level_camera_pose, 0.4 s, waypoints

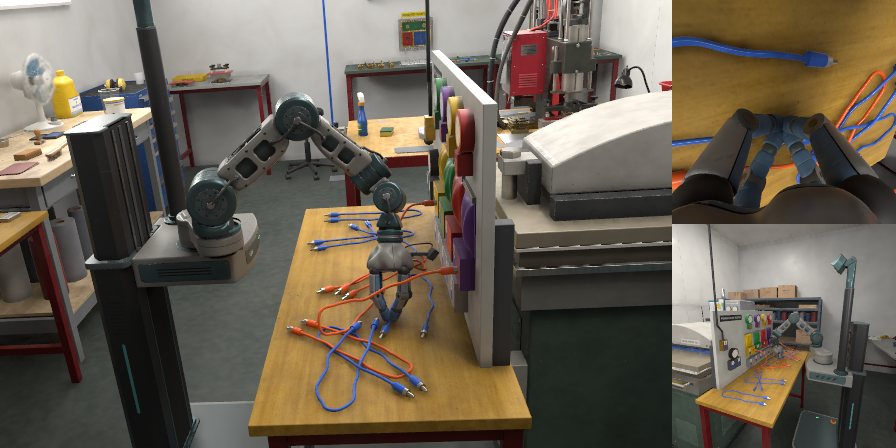R 71 700 1232, -7 91 -40, -81 -29 -52, 1, tips 0 -12 158, 8 0 159, 0 9 159, -11 0 158. Base. Camera 1522, -3 36 93, 100 7 0
R518675558493591460419471448001t500500500i500500500m500500500r500500500 B500500500

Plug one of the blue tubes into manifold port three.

R518676561493591460419471448000t500540465i447500436m500447437r554500439
